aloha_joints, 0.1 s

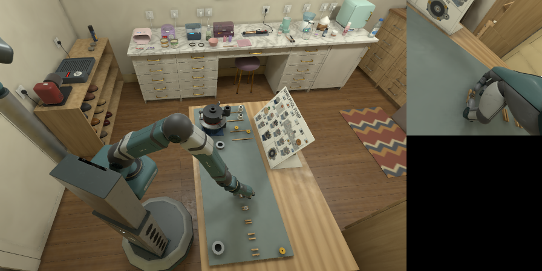R joints 76 45 112 -14 0, 211 -532 900, 0 0 -100, 24 -97 0, 14, tips 17 27 106, 17 67 108, 6 44 74. Torso joints 720. Base. Camera -245 -501 1921, 58 24 -78, 37 -93 0
[1.321, 0.780, 1.956, -0.240, 0.003, 0.14, 0.017, 0.027, 0.106, 0.017, 0.067, 0.108, 0.006, 0.044, 0.074, 0.720, 0.000, 0.000, 0.000]

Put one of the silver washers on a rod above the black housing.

[1.321, 0.783, 1.955, -0.242, 0.003, 0.15, 0.017, 0.027, 0.106, 0.017, 0.067, 0.108, 0.006, 0.044, 0.074, 0.720, 0.000, 0.000, 0.000]
